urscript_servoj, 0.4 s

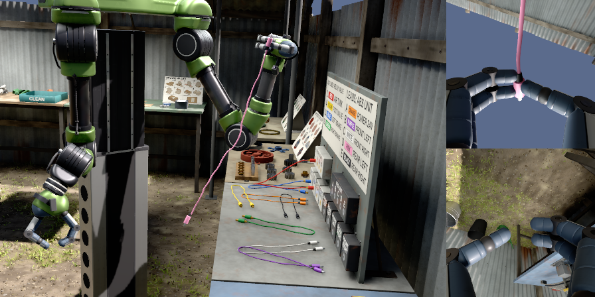R joints 26 -16 124 -34 -83 -104, 370 -419 194, 26 -4 -97, 17 99 0, 24, tips 0 -21 130, 12 20 130, -12 20 130. L joints 29 27 140 60 -85 -90, 503 188 735, 34 -93 11, 93 32 -16, 4, tips 0 9 126, 12 -12 130, -12 -12 131. Torso joints 821. Base. Camera 1520 -829 766, -74 63 -24, 64 77 5
servoj([0.4561, -0.2811, 2.1593, -0.6003, -1.4403, -1.8125]) # right
rq_move(206) # right
set_thumb([0.000, -0.021, 0.130]) # right
set_index([0.012, 0.020, 0.130]) # right
set_middle([-0.012, 0.020, 0.130]) # right
servoj([0.5028, 0.4775, 2.4456, 1.0461, -1.4810, -1.5655]) # left
rq_move(247) # left
set_thumb([0.000, 0.009, 0.126]) # left
set_index([0.012, -0.012, 0.130]) # left
set_middle([-0.012, -0.012, 0.131]) # left
set_torso([0.821])
set_base([0.000, 0.000, 0.0000])

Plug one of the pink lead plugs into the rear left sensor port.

set_thumb([0.000, -0.022, 0.129]) # right
servoj([0.5085, 0.2736, 2.4244, 1.0796, -1.3736, -1.7658]) # left
rq_move(255) # left
set_thumb([0.000, -0.006, 0.115]) # left
set_index([0.012, 0.002, 0.122]) # left
set_middle([-0.012, 0.003, 0.122]) # left
